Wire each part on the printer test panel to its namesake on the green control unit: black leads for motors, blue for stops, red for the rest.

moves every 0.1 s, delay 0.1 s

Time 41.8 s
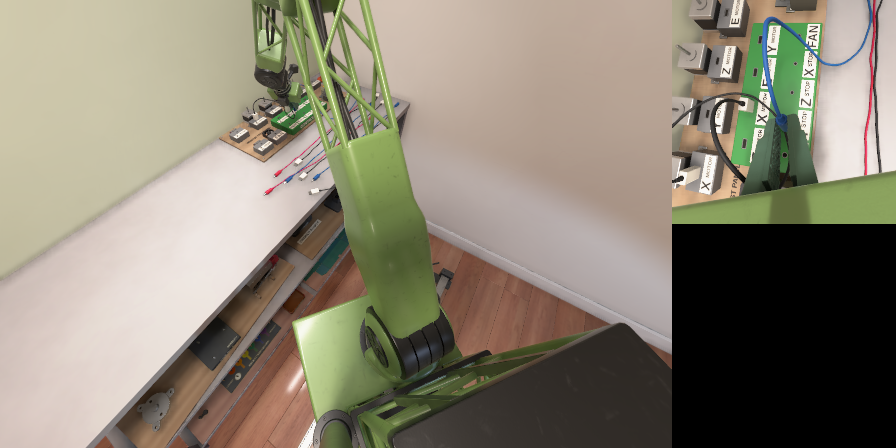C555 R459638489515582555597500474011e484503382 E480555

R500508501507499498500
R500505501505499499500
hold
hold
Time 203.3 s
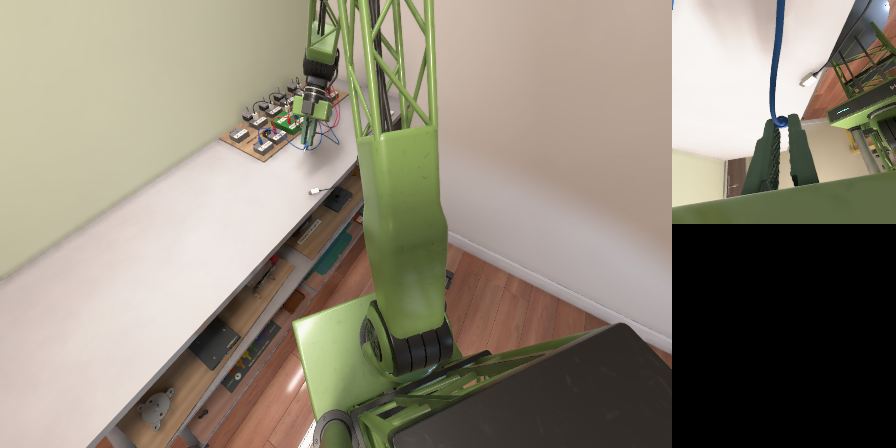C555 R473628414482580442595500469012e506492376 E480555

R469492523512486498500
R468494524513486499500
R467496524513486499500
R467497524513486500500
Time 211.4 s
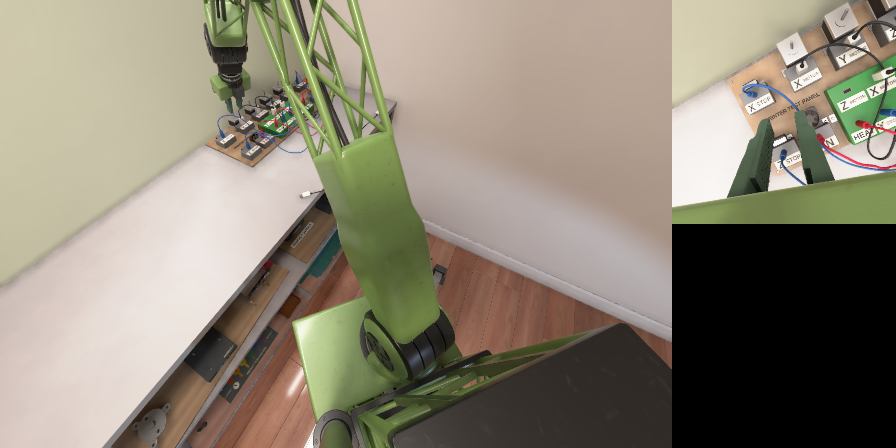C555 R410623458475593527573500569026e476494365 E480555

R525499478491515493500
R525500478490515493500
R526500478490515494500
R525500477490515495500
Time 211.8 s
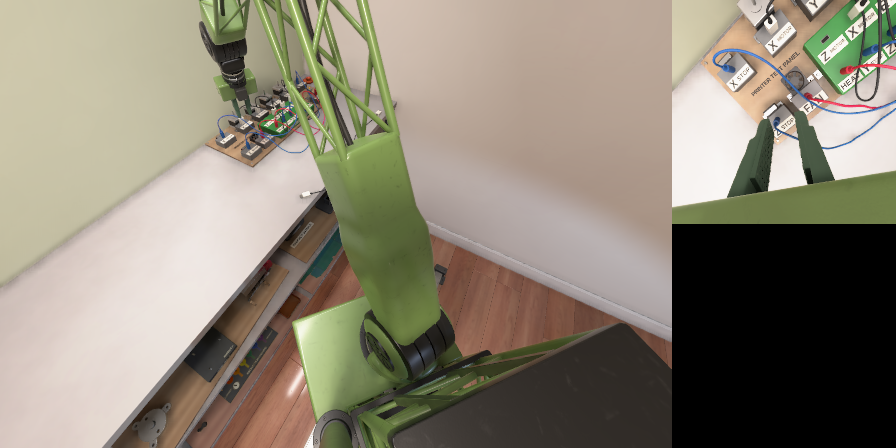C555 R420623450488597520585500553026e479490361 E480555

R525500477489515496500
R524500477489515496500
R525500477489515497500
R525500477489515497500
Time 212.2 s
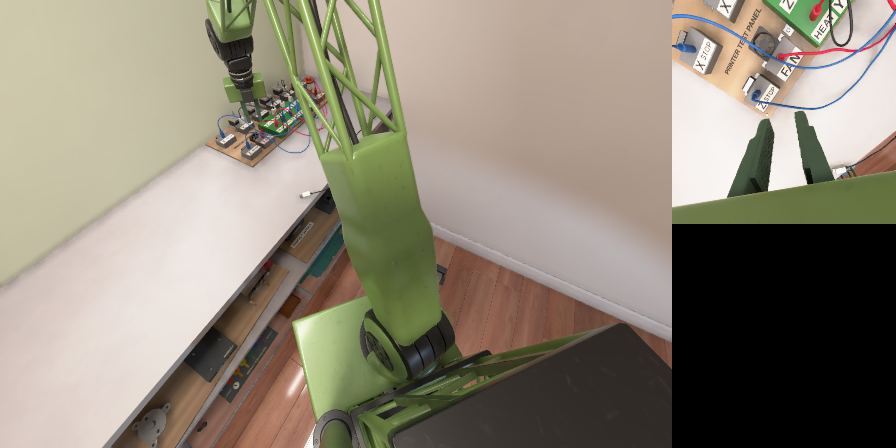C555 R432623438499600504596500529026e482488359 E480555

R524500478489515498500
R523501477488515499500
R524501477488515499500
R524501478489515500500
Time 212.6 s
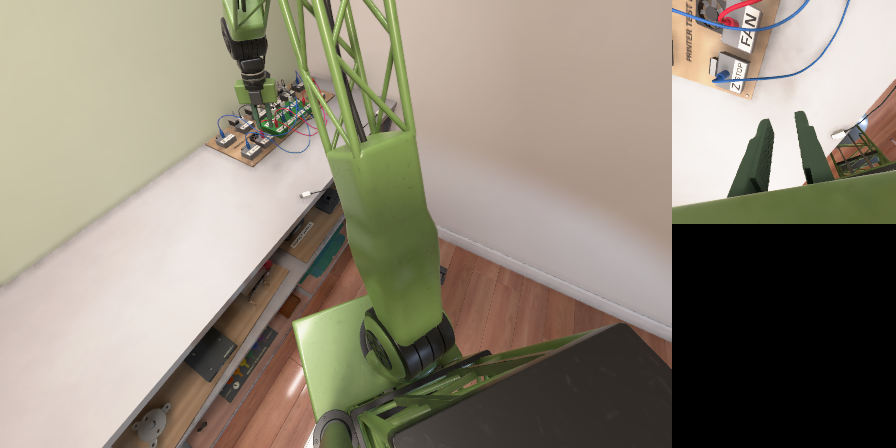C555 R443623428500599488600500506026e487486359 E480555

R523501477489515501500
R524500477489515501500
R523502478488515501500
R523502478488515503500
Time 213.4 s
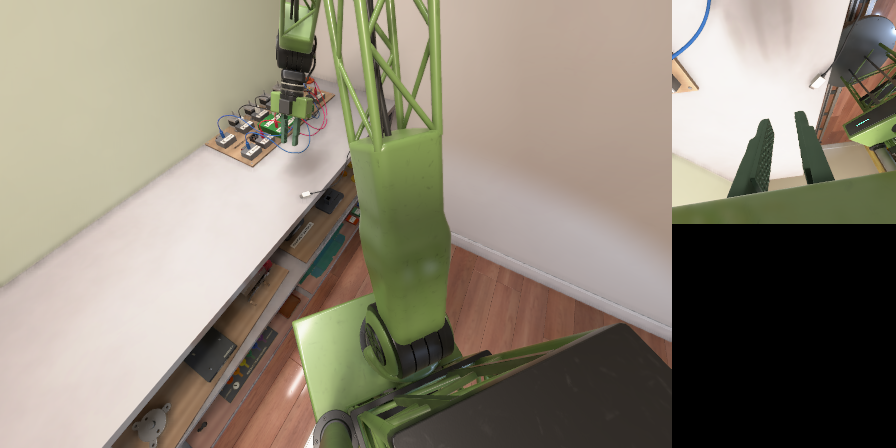C555 R463624408482590459592501461026e503483360 E480555

R522505479490515505500
R522508480490515506500
R520511481491515507500
R519514482492514507500
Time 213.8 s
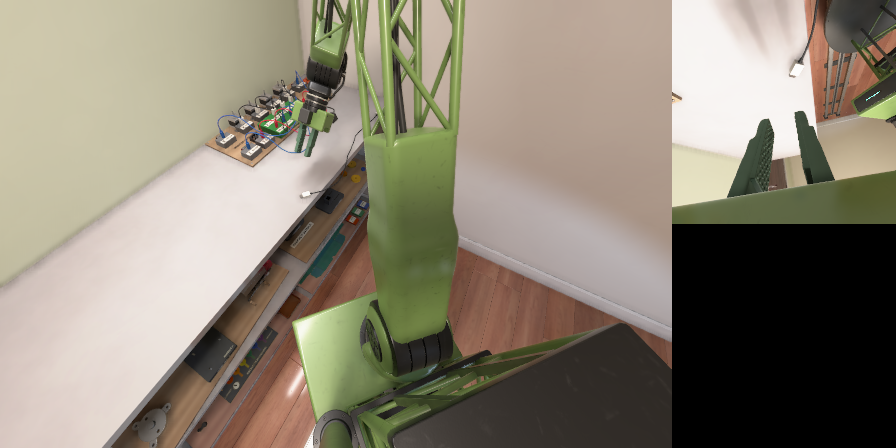C555 R473627399465581453581500441026e512483363 E480555

R517517483492514507500
R513523488492515508500
R509527492493515508500
R505528495493515508500
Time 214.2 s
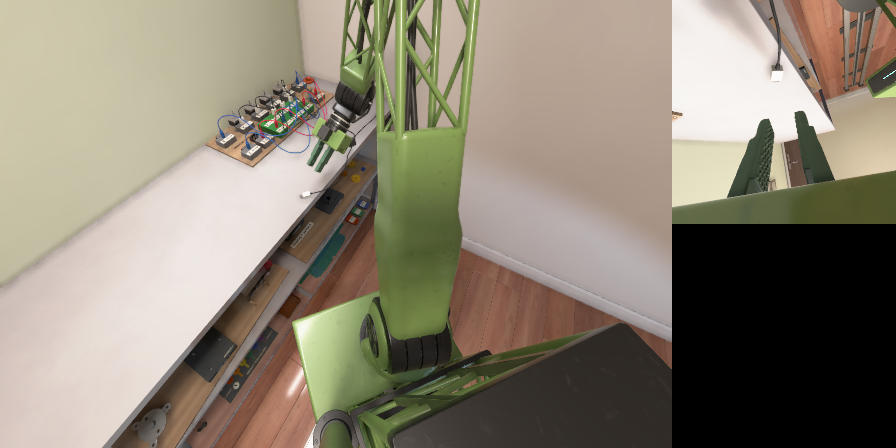C555 R480635392445570454565501424026e522487371 E480555

R502526498494515509500
R500522500495514509500
R499517501495513508500
R499512501497510507500
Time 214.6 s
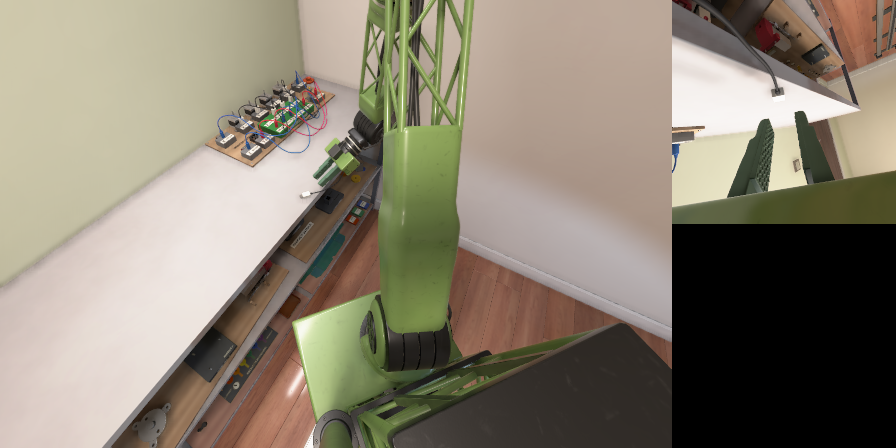C555 R481646390427557462546500411026e529498387 E480555

R500508500498507505500
R500504500
hold
R499500500500500500500
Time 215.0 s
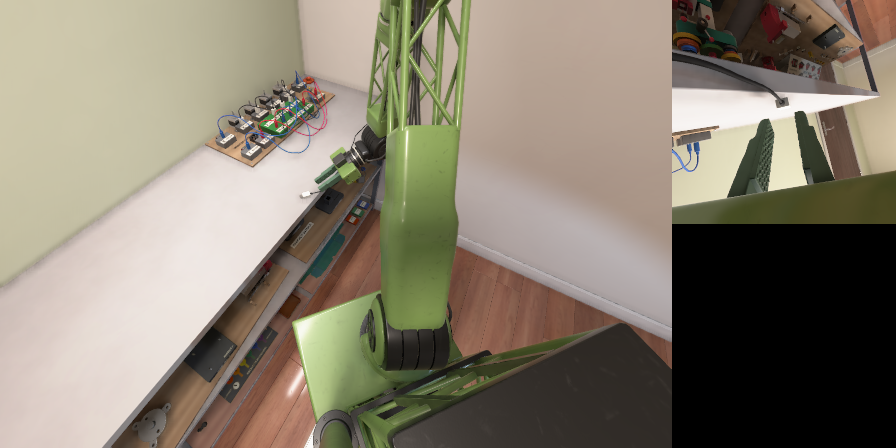C555 R481650391419550469536500407026e533504394 E480555

hold
hold
R495501497
R486503494
R480504492
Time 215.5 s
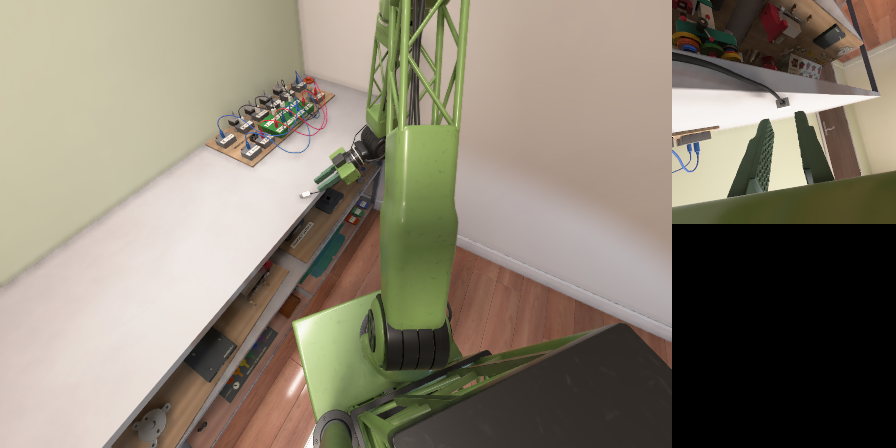C555 R480650390419550469536500407026e532504394 E480555

R480505492
R484507493
R489510496
R495510498
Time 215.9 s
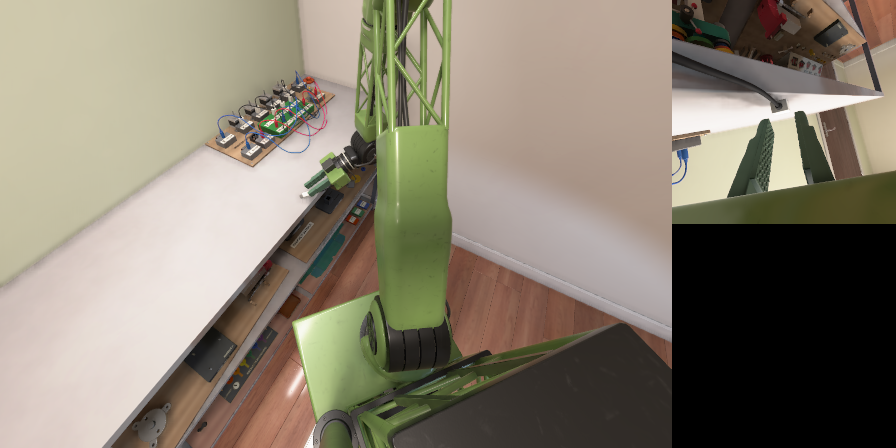C555 R472653387419550469536500407026e524506396 E480555

R499508499
R500505500
hold
hold
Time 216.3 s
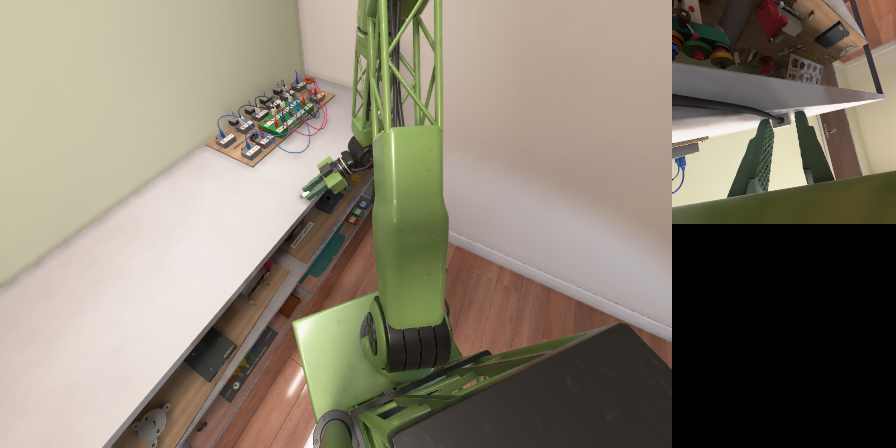C555 R471656386419550469536500407026e522509399 E480555

R500500500500500500474
hold
hold
hold
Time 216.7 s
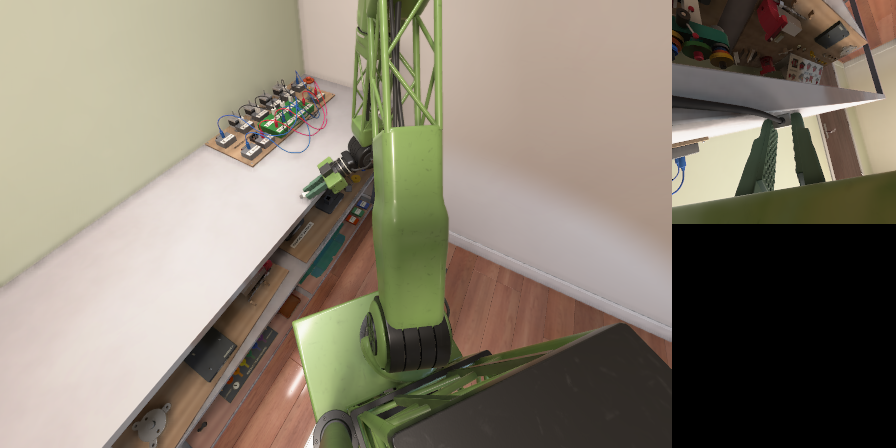C555 R471656386419550468536500407018e522509399 E480555

hold
hold
R500499500500499499500
R500492500501495497500
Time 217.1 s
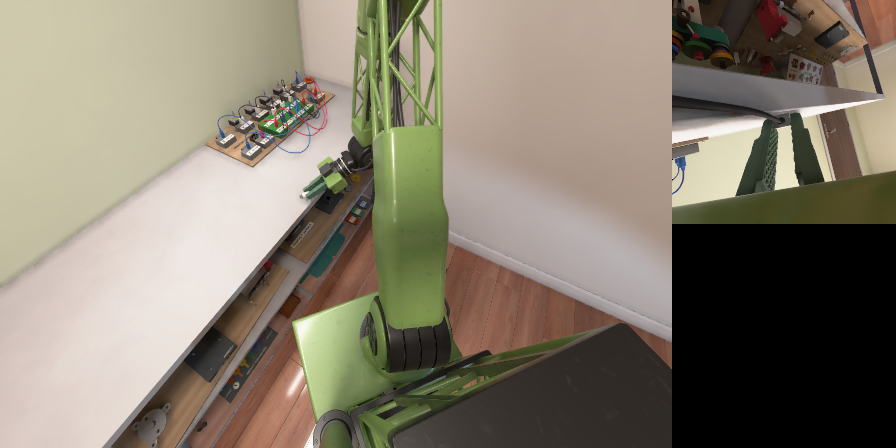C555 R471656386419550469536500407017e522509399 E480555

R501483499503491494500
R501475499505487492500
R501471501505485491500
R500469503506485491500
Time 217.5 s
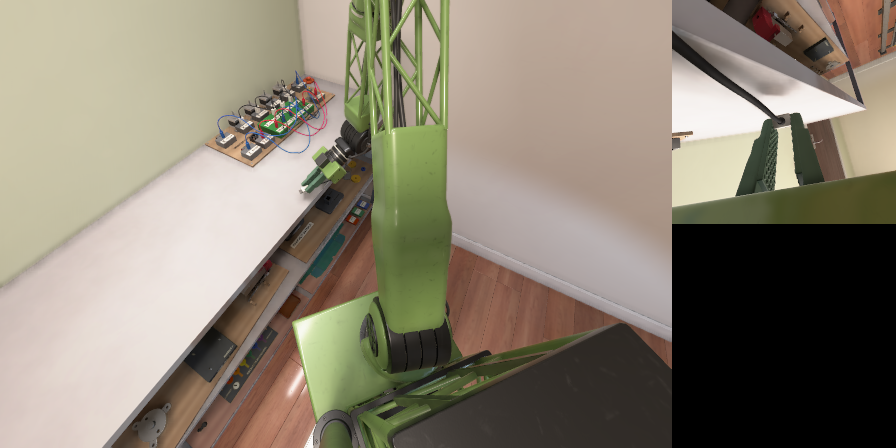C555 R471648386430559460550500414017e520499388 E480555

R498468506506484491500
R496469511507484491500
R493472516507485492500
R491477520508485493500
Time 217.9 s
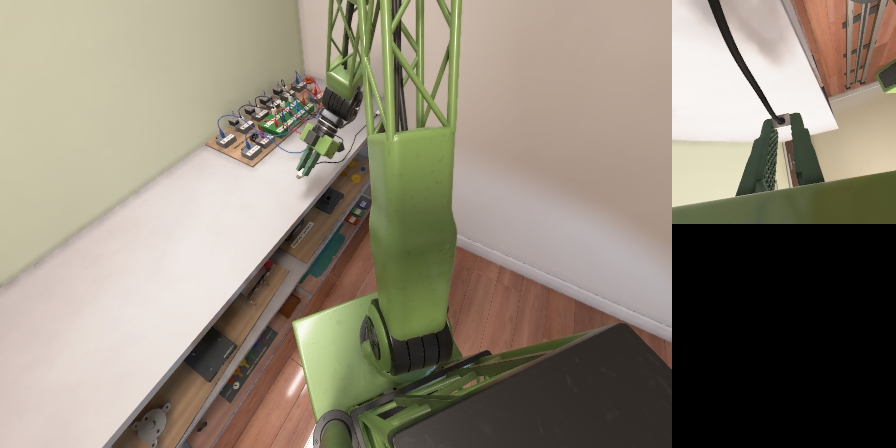C555 R470634390450572452569500428017e514487370 E480555

R489482525508485493500
R487486528508485494500
R486489530509485494500
R486493531510485495500
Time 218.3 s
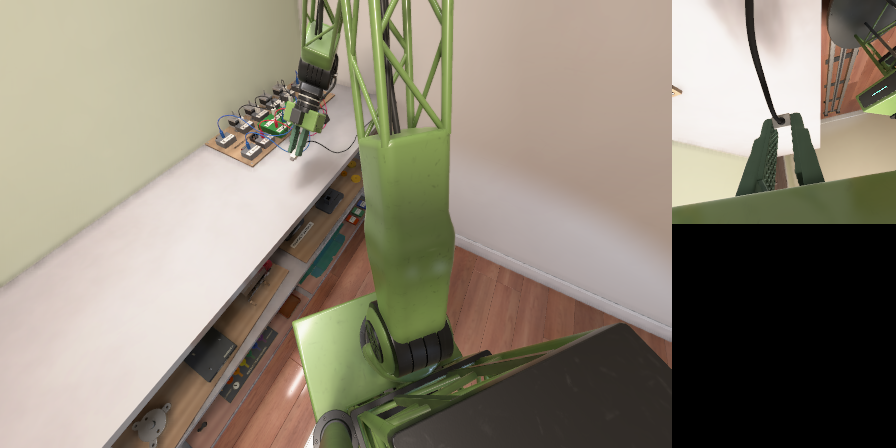C555 R465626401469582452584500446017e508484363 E480555

R486494531510484495500
R486496532510484496500
R486496532510485496500
R486497532511485497500
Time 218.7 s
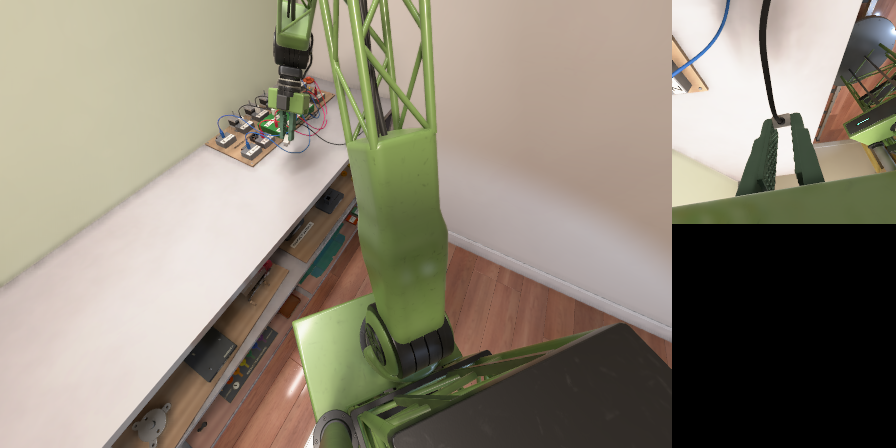C555 R460624414484590458594500465017e500486364 E480555

R485498532511485498500
R485499532511485498500
R485500533511485499500
R484500533512485500500
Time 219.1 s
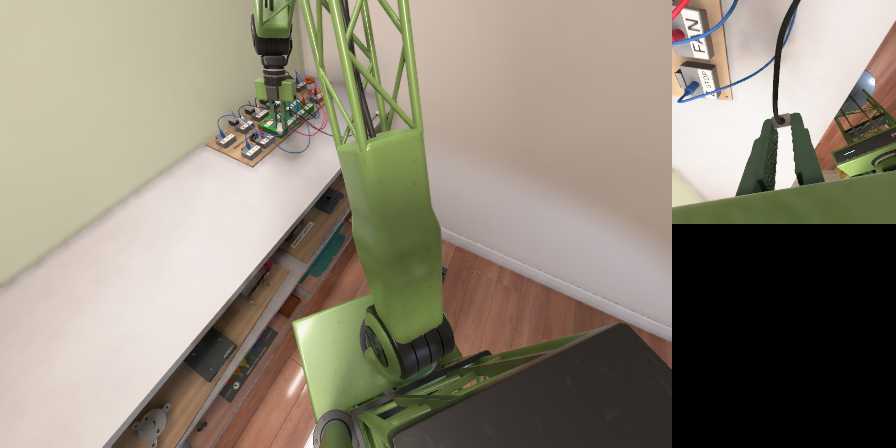C555 R453623428497596471599500488017e493488366 E480555

R485500533512485500500
R485501533511485501500
R484502533511485502500
R484502533511485502500
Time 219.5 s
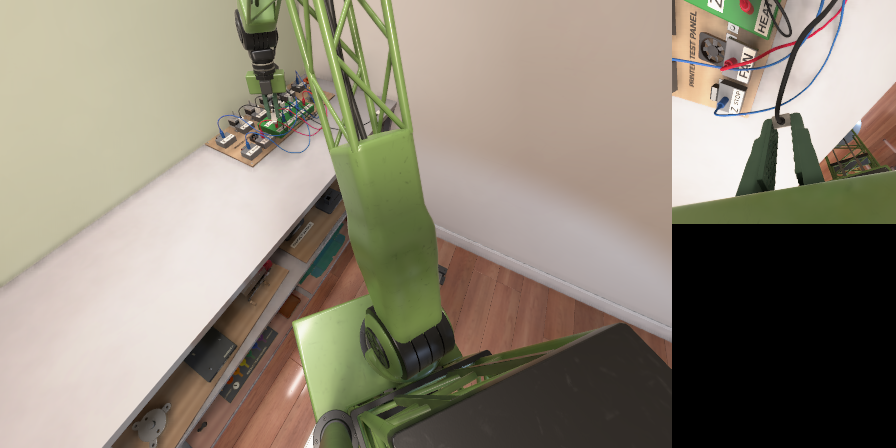C555 R446623445501599489599500514017e488491368 E480555

R484502533511484503500
R484504533511484504500
R484504532511485504500
R484504532511485505500
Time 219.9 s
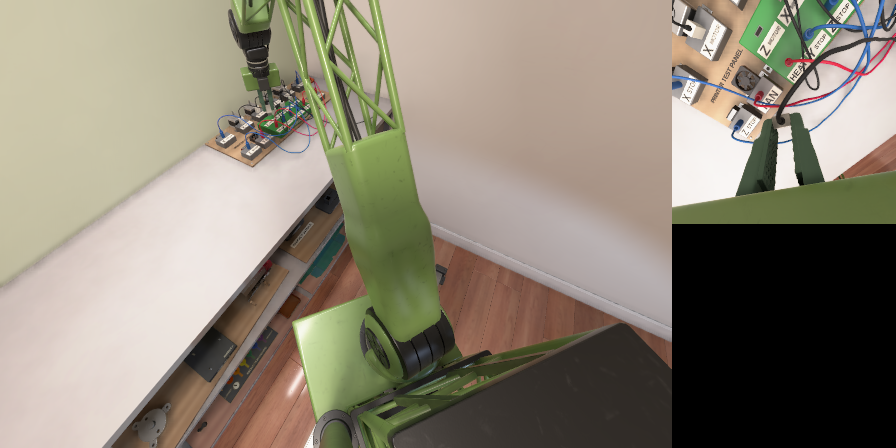C555 R438624459497600505593500537017e485495371 E480555

R484506532511485505500
R484509532510485506500
R484512531509485507500
R486516528509485507500
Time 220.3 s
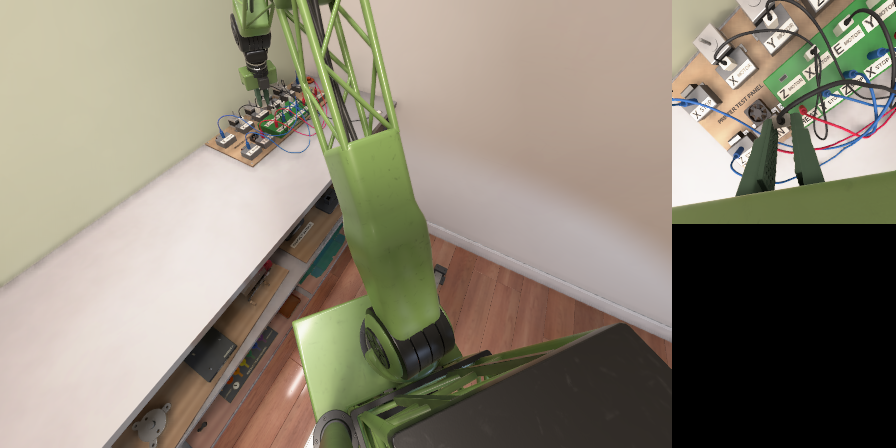C555 R431627473487597518582500558017e483499376 E480555

R488520523509485508500
R491522515507486508500
R496521508506488507500
R498520504506489507500
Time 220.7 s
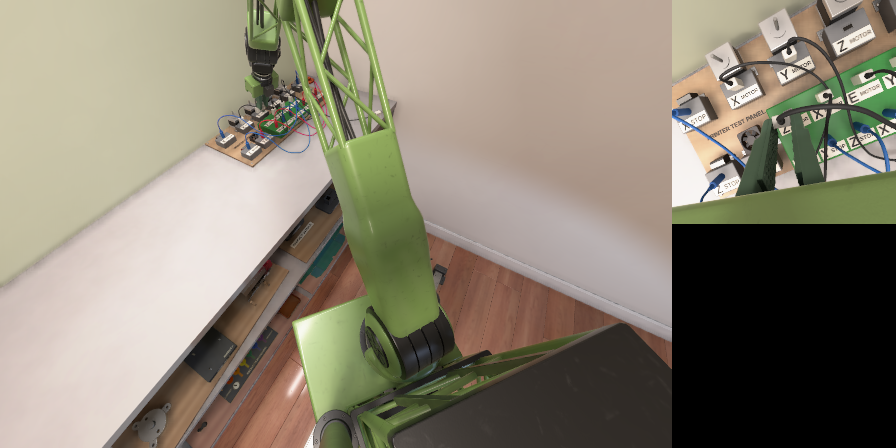C555 R426636482472593525567500574017e483505383 E480555

R499515502505489507500
R499513500504490506500
R499510500503492504500
R500507500502495503500
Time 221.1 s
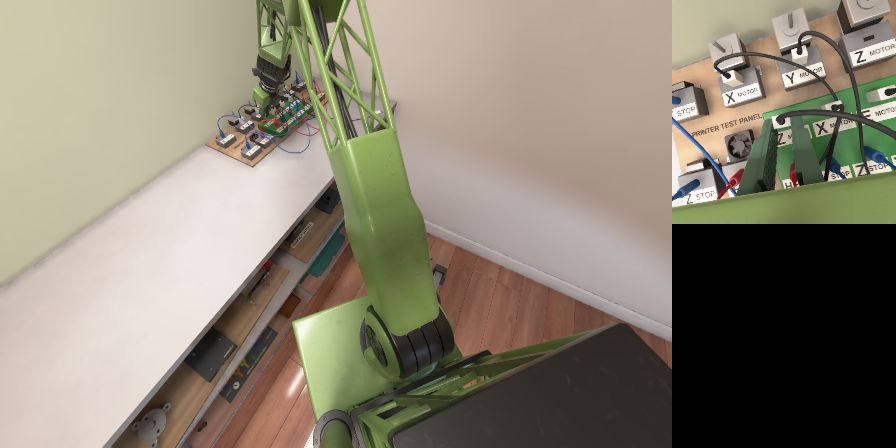C555 R426642483460588526555500584017e485508388 E480555

hold
hold
hold
hold
R500503500502499502500
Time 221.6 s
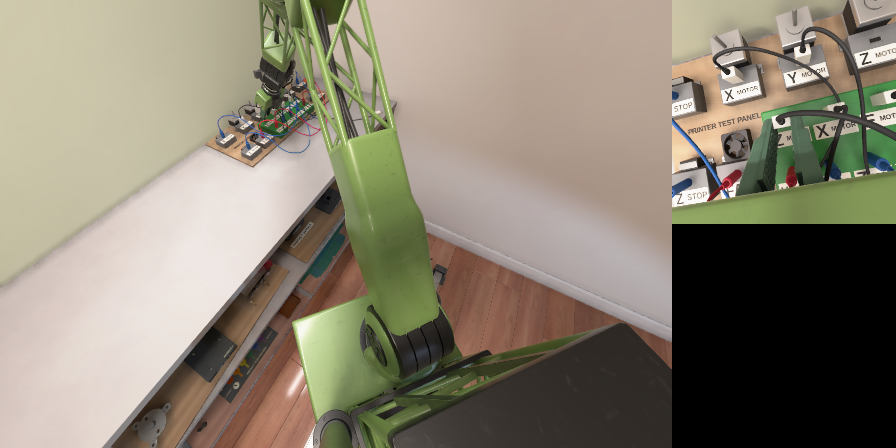C555 R426643483457587526552500585017e486509389 E480555

R500505500503499503500
R501506500
R500507500
R500510500
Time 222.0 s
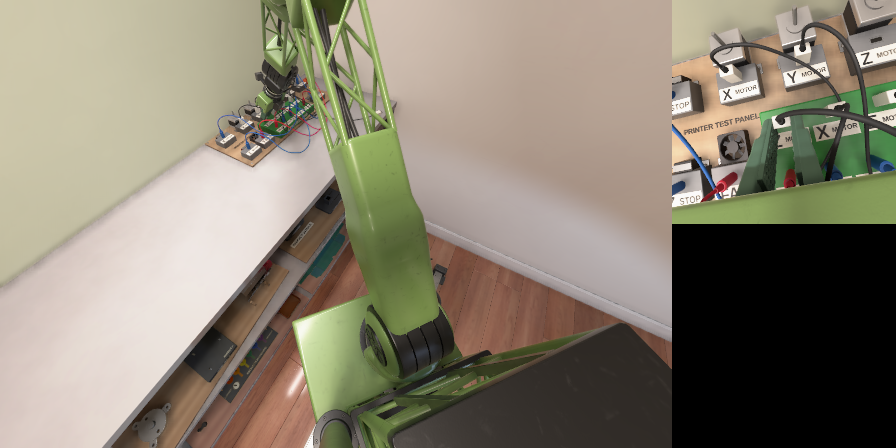C555 R426645483455585528552499586017e486509390 E480555

R499513500
R499517500
R498520501499500498500
R498518501
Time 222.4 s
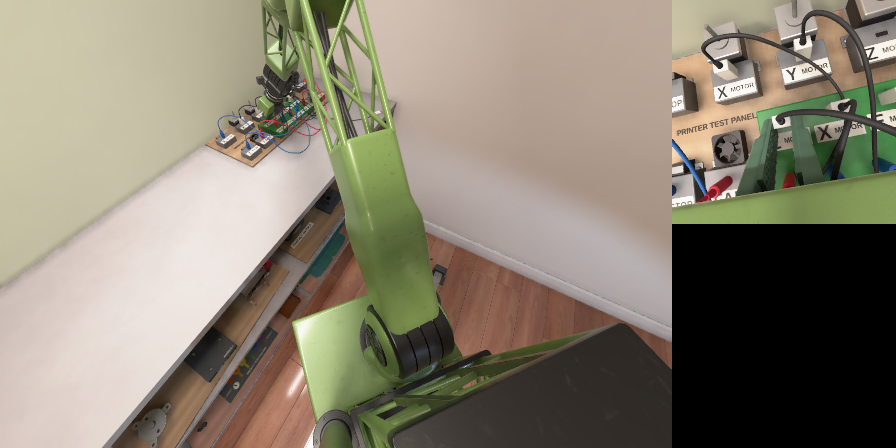C555 R426648483454584528552499586017e486511392 E480555

hold
hold
R500517500
R500510500499500499500
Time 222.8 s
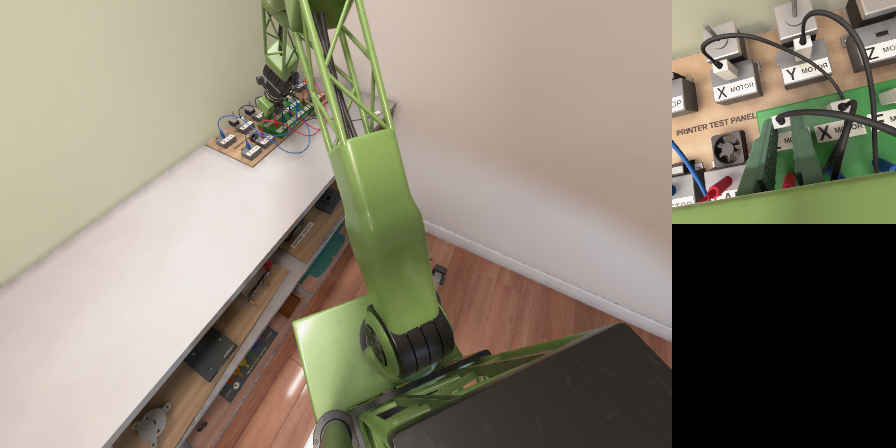C555 R425648483454584528552499586017e485511392 E480555

R500502499
R500501499500500499500
hold
R500500500
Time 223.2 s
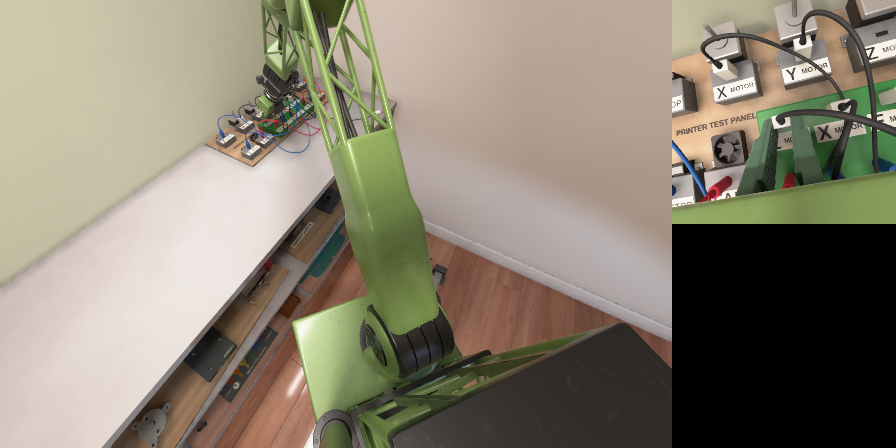C555 R426648483455584528552499586017e486511391 E480555

hold
hold
R500500500500500500510
hold
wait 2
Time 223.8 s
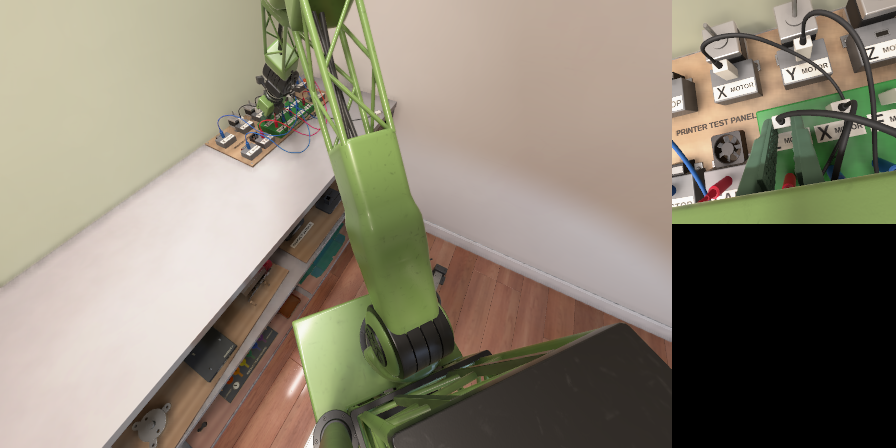C555 R426648483455585528552499586017e486511391 E480555

hold
hold
R501499499
R505490497
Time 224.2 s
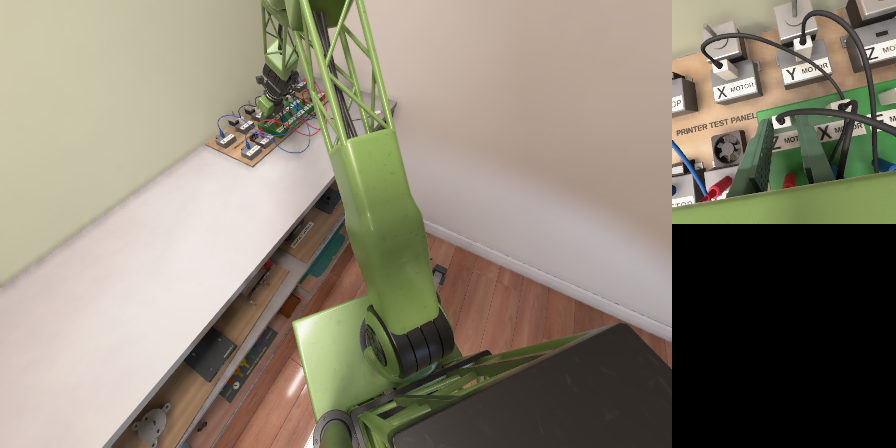C555 R426648483455585528552499586027e486511391 E480555

R509480495499499500500
R508477494498496497500
R505480496497493494500
R508478497495491491500
